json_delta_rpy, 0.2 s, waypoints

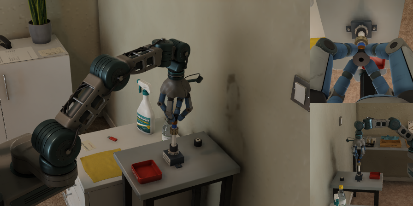R 552 -186 204, 0 0 -100, -93 -38 0, 23, tips 0 -21 157, 21 0 157, 0 20 156, -21 0 157. Base. Camera -509 -1151 1028, 62 63 -47, 71 -70 1

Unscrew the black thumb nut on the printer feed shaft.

{"arm": {"position": {"x": -0.2, "y": 0.5, "z": 1.3}, "rotation": {"roll": 0.0, "pitch": 0.0, "yaw": 20.8}, "grip": 0.05, "thumb": {"thumb_x": 0.0, "thumb_y": 11.0, "thumb_z": -5.5}, "index": {"index_x": -16.0, "index_y": 0.0, "index_z": -8.5}, "middle": {"middle_x": 0.0, "middle_y": -15.0, "middle_z": -7.5}, "ring": {"ring_x": 15.0, "ring_y": 0.0, "ring_z": -7.5}}}
